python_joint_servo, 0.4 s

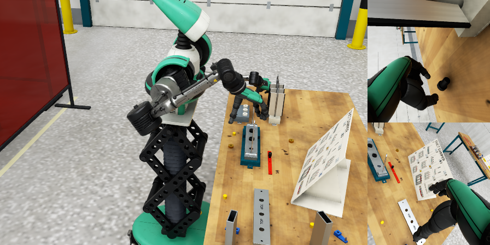R joints 119 106 -81 113 113 -92 -22, 313 -429 382, -2 0 -100, 82 57 -2, 96, tips 15 -12 123, 21 106 124, 4 106 125, -13 107 122, -28 104 102. L joints -8 43 3 109 -10 -79 16, 395 534 54, -23 67 -70, -95 -32 1, 24, tips 15 -20 124, 15 -74 125, 7 -43 74, -10 -40 66, -22 -39 60. Torso joints 345. Base. Camera 310 -1621 1012, -16 86 -49, 98 18 0
right.servo_j([2.072, 1.853, -1.408, 1.967, 1.972, -1.606, -0.376])
right.gripper.move(0.096)
right.move_thumb(0.015, -0.012, 0.123)
right.move_index(0.021, 0.106, 0.124)
right.move_middle(0.004, 0.106, 0.125)
right.move_ring(-0.013, 0.107, 0.122)
right.move_little(-0.028, 0.104, 0.102)
left.servo_j([-0.144, 0.755, 0.047, 1.900, -0.177, -1.383, 0.287])
left.gripper.move(0.024)
left.move_thumb(0.015, -0.020, 0.124)
left.move_index(0.015, -0.074, 0.125)
left.move_middle(0.007, -0.043, 0.074)
left.move_ring(-0.010, -0.040, 0.066)
left.move_little(-0.022, -0.039, 0.060)
torso.move(0.345)
base.move(0.000, 0.000, 0.000)

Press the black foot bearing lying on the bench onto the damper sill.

left.servo_j([-0.233, 0.703, 0.420, 1.904, 0.375, -1.255, 0.165])
left.gripper.move(0.025)
left.move_thumb(0.015, -0.019, 0.124)
left.move_index(0.015, -0.075, 0.125)
left.move_middle(0.006, -0.043, 0.074)
left.move_little(-0.022, -0.040, 0.059)
